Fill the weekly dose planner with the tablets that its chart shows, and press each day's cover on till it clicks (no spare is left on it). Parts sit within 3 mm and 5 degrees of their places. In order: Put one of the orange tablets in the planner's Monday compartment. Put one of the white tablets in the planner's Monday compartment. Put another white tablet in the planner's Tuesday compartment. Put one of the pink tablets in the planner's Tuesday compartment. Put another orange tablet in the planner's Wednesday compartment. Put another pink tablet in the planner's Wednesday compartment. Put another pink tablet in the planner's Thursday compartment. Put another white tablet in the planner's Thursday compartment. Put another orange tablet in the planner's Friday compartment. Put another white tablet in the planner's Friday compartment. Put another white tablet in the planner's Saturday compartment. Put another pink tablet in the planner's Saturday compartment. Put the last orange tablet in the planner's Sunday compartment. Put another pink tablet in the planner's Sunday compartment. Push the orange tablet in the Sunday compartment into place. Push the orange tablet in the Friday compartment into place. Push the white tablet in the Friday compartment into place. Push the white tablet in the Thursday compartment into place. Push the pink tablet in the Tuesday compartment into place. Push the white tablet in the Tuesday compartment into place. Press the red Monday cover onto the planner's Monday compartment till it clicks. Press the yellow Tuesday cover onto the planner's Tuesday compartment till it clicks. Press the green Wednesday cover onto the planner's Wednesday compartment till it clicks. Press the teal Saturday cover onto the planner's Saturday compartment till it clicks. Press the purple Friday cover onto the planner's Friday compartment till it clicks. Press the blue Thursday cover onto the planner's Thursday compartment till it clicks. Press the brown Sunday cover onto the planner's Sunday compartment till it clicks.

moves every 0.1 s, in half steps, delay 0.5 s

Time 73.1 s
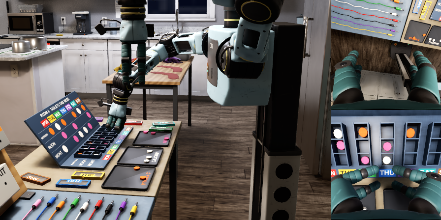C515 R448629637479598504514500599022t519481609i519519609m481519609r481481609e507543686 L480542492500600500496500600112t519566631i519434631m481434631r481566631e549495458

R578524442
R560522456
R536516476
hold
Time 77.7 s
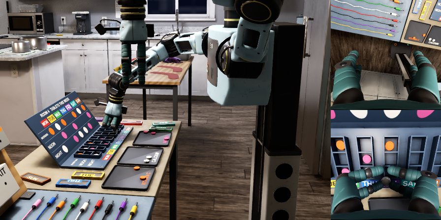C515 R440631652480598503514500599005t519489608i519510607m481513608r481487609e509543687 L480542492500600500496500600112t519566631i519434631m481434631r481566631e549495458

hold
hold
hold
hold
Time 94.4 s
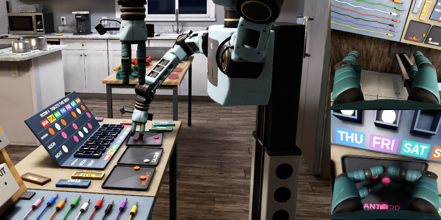C515 R467641654479598499497500600006t519489607i519510607m481513608r481487609e526543696 L480542492500600500496500600112t519566631i519434631m481434631r481566631e548495458

R392472558502518500500
R386494559500518500500
R402514550500516502500
R428524536500512502500
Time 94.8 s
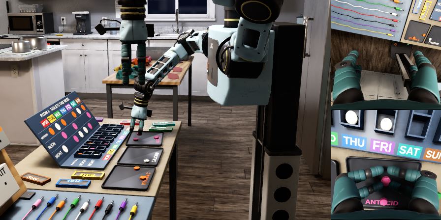C515 R465635655479598499499500600005t519489607i519510607m481513609r481487609e528542697 L480542492500600500496500600112t519566631i519434631m481434631r481566631e548495458

R461528521
R486524509
R498516502
hold
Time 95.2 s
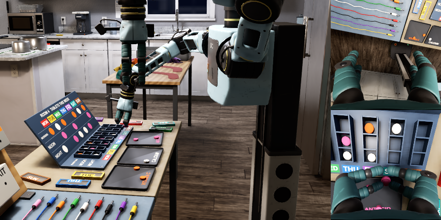C515 R448630664480598502509500600005t519489607i519510607m481513609r481487609e520541694 L480542492500600500496500600112t519566631i519434631m481434631r481566631e548495458

hold
hold
R504500499r500504497
R504502499t500501500i500499499m500495497
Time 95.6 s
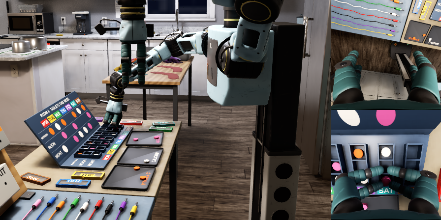C515 R439634669480598502514500599005t519489607i519510607m481513609r481487609e513544690 L480542492500600500496500600112t519566631i519434631m481434631r481566631e549495458

Rt500500501i500501500m500497498r500503498
Rt500498501i500503501m500499499r500500499
Rt500496501i500505502m500501500r500499500
R502496500t500495501i500506502m500503500r500497500
R504488499m500503501
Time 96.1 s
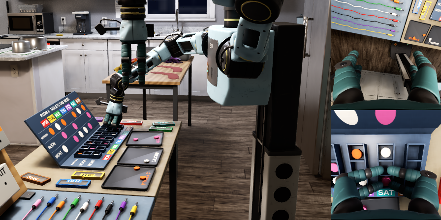C515 R439635669480598503514500599005t519489607i519510607m481513609r481487609e513544690 L480542492500600500496500600112t519566631i519434631m481434631r481566631e549495458

R503478495t500495500i500505501m500505500r500495500
R508476480t500496500m500504500
R515478458e498488500
R525482425e491490496
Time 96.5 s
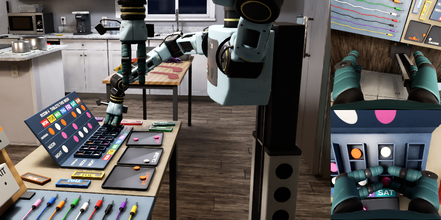C515 R439636669480598503514500599008t519487608i519512607m481513608r481487609e513544690 L480542492500600500496500600112t519566631i519434631m481434631r481566631e549495458

R533484399i500501500e484492491
R538486383e477496487
R541488379
R541492379
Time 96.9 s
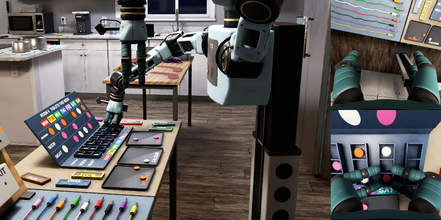C515 R439633669480598503514500599020t519482609i519518609m481518609r481482609e514543691 L480542492500600500496500600112t519566631i519434631m481434631r481566631e549495458

R541494379
R539496379
R541496379
R541496379
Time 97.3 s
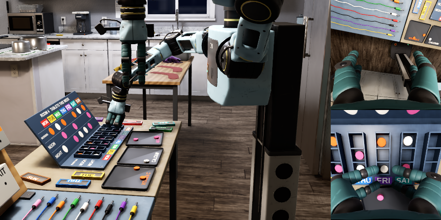C515 R444630653479598503514500599022t519481609i519519609m481519609r481481609e512542690 L480542492500600500496500600112t519566631i519434631m481434631r481566631e549495458

R539498379e441512437
R541500379e439512425
R540500381
R542502381
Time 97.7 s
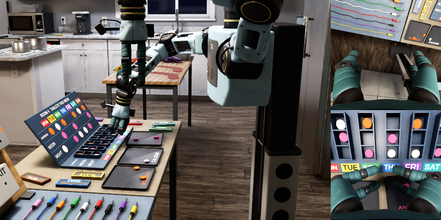C515 R450629632479598503514500599022t519481609i519519609m481519609r481481609e505543685 L480542492500600500496500600112t519566631i519434631m481434631r481566631e549496458

R540502381
R541504379
R539504379
R542508381
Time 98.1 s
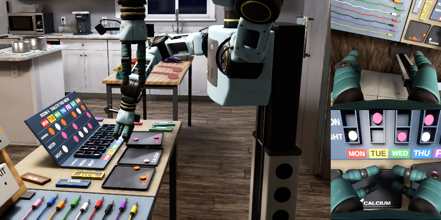C515 R457629610480598503514500599022t519481609i519519609m481519609r481481609e494545674 L480542491500600500496500600112t519566631i519434631m481434631r481566631e549495458

R540508381
R540512383
R539514385
R534518403
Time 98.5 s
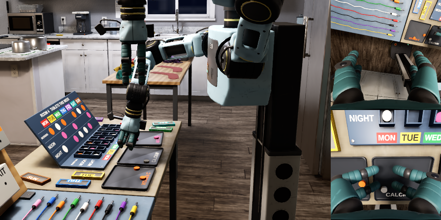C515 R464630589480598503514499599022t519481609i519519609m481519609r481481609e485549658 L480542491500600500496500600112t519566631i519434631m481434631r481566631e549495458

R527518427
R516512460
hold
hold
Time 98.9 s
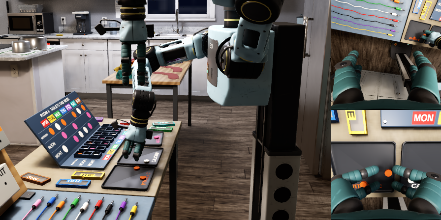C515 R470631568480598504514499599022t519481609i519519609m481519609r481481609e481554639 L480542491500600500496500600112t519566631i519434631m481434631r481566631e549495458

R500500502
hold
hold
hold
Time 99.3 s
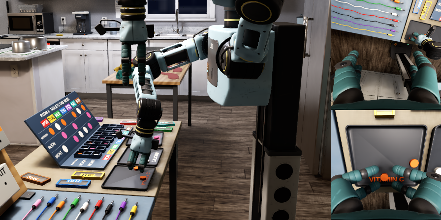C515 R475634553480598503514499599022t519481609i519519609m481519609r481481609e482558625 L480542491500600500496500600112t519566631i519434631m481434631r481566631e549495458

hold
R501498504
hold
R501498504
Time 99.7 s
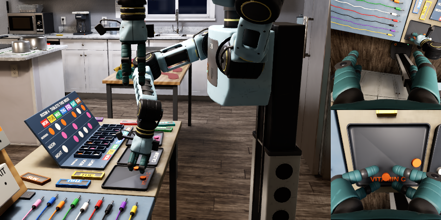C515 R475635553480598503514500599022t519481609i519519609m481519609r481481609e482558624 L480542491500600500496500600112t519566631i519434631m481434631r481566631e549495458

hold
hold
R500512502
R500524502
R500532502
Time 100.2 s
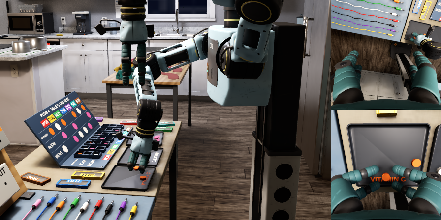C515 R475635553480598503514500599022t519481609i519519609m481519609r481481609e482558624 L480542491500600500496500600112t519566631i519434631m481434631r481566631e549495458

R502528502t500505500i500495500m500495500r500505500
R502520502
R502512502t500505500i500495500m500495500r500505500
hold
Rt500501500i500497499m500498499r500502499
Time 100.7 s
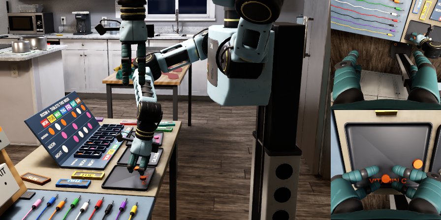C515 R475637553480598503514500599022t519481609i519519609m481519609r481481609e483559624 L480542491500600500496500600112t519566631i519434631m481434631r481566631e549495458

Rt500502499i500497498m500497498r500503498
hold
Ri500497498m500496498r500504498
Rt500501499i500498499
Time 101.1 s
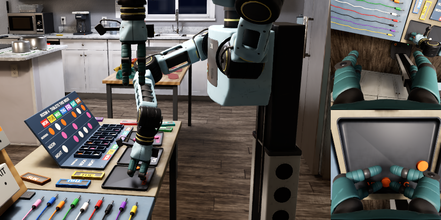C515 R475641553480598503514500599012t519486609i519514609m481514609r481486609e483561623 L480542491500600500496500600112t519566631i519434631m481434631r481566631e549495458

R500490502
R499480506
R494470522
R487468544
R473468575
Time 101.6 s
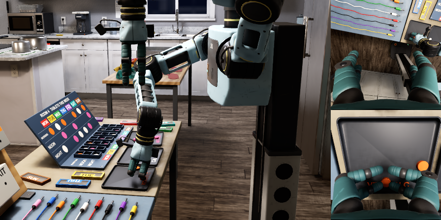C515 R475641553480598503514500599006t519488608i519511607m481513608r481487608e483561624 L480542491500600500496500600112t519566631i519434631m481434631r481566631e549495458

R461470603e492462594
R455474622
R454478627
R454482629
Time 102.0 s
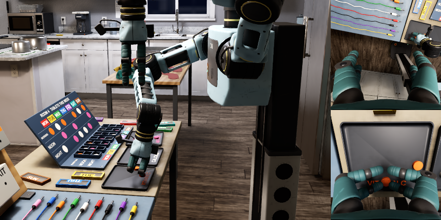C515 R474637555480598503514500599005t519488607i519510607m481513608r481487608e483560625 L480542491500600500496500600112t519566631i519434631m481434631r481566631e549495458

R454484629
R452488629
R452490629
R454492629
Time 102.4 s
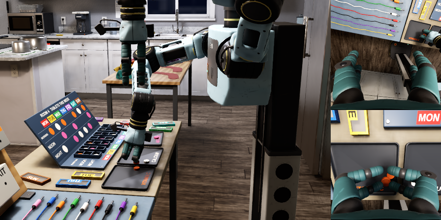C515 R467632572480598502514501599005t519489607i519510607m481513608r481487608e481554640 L480542491500600500496500600112t519566631i519434631m481434631r481566631e549495458

R454494629
R454496629e550478569
R452498629
R452498629
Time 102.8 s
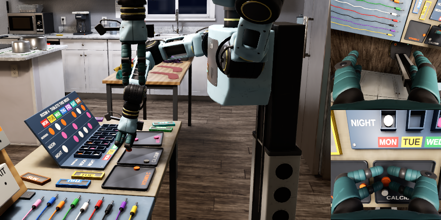C515 R459630594480598502514501599005t519489607i519510607m481513608r481487608e486549660 L480542491500600500496500600112t519566631i519434631m481434631r481566631e549495458

R454498629
R454500629
R454502627
R452502627
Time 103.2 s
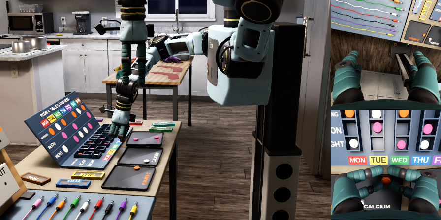C515 R451629617480598502514500599005t519489607i519510607m481513608r481487608e495545675 L480542491500600500496500600112t519566631i519434631m481434631r481566631e549495458

R452504627
R454506627
R454508629e502500502
R454510627
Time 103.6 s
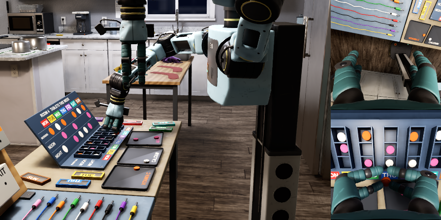C515 R442629639480598502514500599005t519489607i519510607m481513608r481487608e504543684 L480542492500600500496500600112t519566631i519434631m481434631r481566631e549495458

R453510623
R461512605
R472514580
R483516545
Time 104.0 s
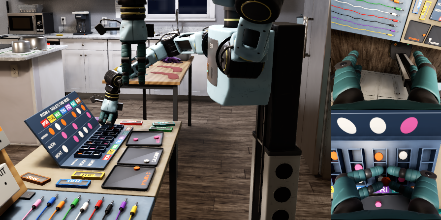C515 R434630662480598502514501599005t519489607i519510607m481513608r481487608e509543687 L480542492500600500496500600112t519566631i519434631m481434631r481566631e549495458

R494518518
R500514502
hold
R502500500
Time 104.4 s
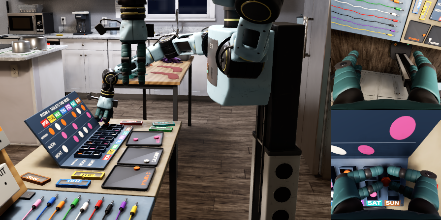C515 R426632683480598502514501599005t519489607i519510607m481513608r481487608e507545686 L480542492500600500496500600112t519566631i519434631m481434631r481566631e549495458

hold
hold
hold
hold
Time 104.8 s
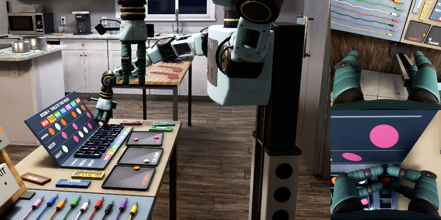C515 R425635687480598503514500599005t519489607i519510607m481513608r481487608e505547684 L480542492500600500496500600112t519566631i519434631m481434631r481566631e549495458

R502498498
R503496495
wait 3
R502502500t500501500i500499500m500495498r500505498
Rt500502499i500498499m500494497r500506497
R502502500t500501500i500499500m500496498r500504498
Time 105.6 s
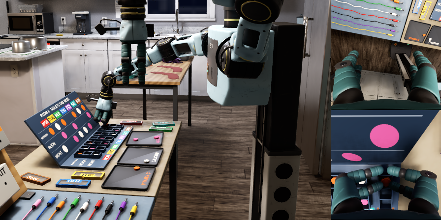C515 R425635686480598503514500599005t519489607i519510607m481513608r481487608e505547684 L480542492500600500496500600112t519566631i519434631m481434631r481566631e549495458

Rt500498501i500503501m500499499r500501499
Rt500496502i500506503m500501500r500499500
Rt500495502i500507503m500503501r500497501
R502488500t500496501m500503500
R503478497t500495500i500506500m500505500r500495500
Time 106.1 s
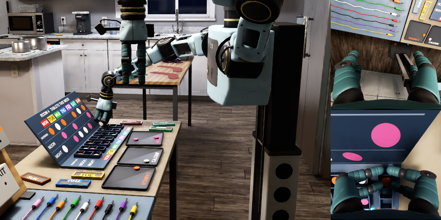C515 R425636686480598503514500599003t519489607i519509606m481513609r481487609e505547684 L480542492500600500496500600112t519566631i519434631m481434631r481566631e549495458

R515470484500498500500t500496500i500504500r500496500
R532472469500492500500
R555476443500486500500
R574480425500480500500
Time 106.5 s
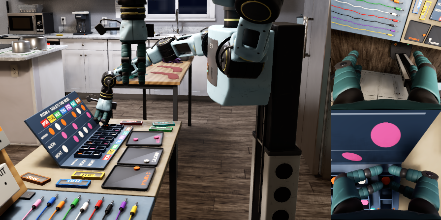C515 R425636686480598503514500599011t519486609i519513608m481514609r481486609e505547684 L480542492500600500496500600112t519566631i519434631m481434631r481566631e549495458

R585484412500478500500
R591490409500476498500
R590498407498476498500
R590504407498476498500
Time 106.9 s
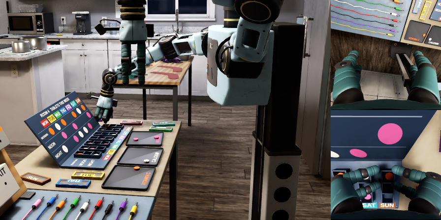C515 R427632684480598503513500599021t519481609i519518609m481519609r481482609e508545686 L480542492500600500496500600112t519566631i519434631m481434631r481566631e549495458

R590512407498478498500
R587520412498478498500
R574526427500480498500e502502502
R556528445500484498500
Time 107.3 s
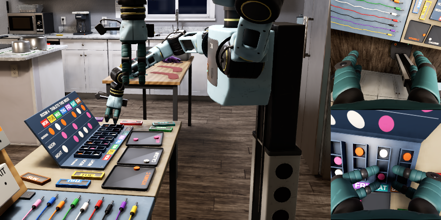C515 R440629670479598501500499600022t519481609i519519609m481519609r481481609e517542692 L480542492500600500496500600112t519566631i519434631m481434631r481566631e549495458

R532520469
hold
hold
hold
